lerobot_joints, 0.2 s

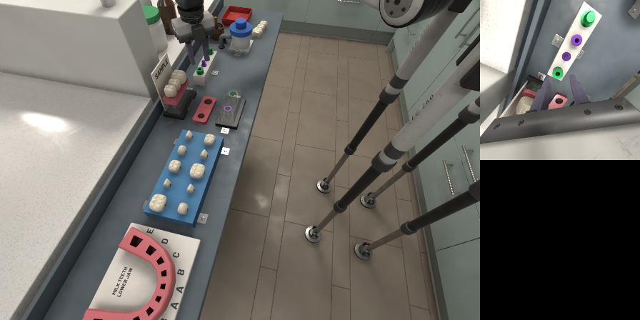R joints 39 88 -87 99 89 -93 -80, 752 91 955, -1 0 -100, -65 -76 0, 37. Torso joints 689. Base. Camera 378 669 1403, 21 -50 -84, -93 -37 -1
{"j1.pos": 39.5, "j2.pos": 88.1, "j3.pos": -87.0, "j4.pos": 99.1, "j5.pos": 89.0, "j6.pos": -93.2, "j7.pos": -80.1, "grip.pos": 33, "t1.pos": 688.6, "forward.pos": 0.0, "left.pos": 0.0, "turn_left.pos": 0.0}

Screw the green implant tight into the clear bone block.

{"j1.pos": 39.4, "j2.pos": 89.0, "j3.pos": -87.8, "j4.pos": 99.1, "j5.pos": 89.4, "j6.pos": -92.2, "j7.pos": -80.4, "grip.pos": 33, "t1.pos": 679.0, "forward.pos": 0.0, "left.pos": 0.0, "turn_left.pos": 0.0}
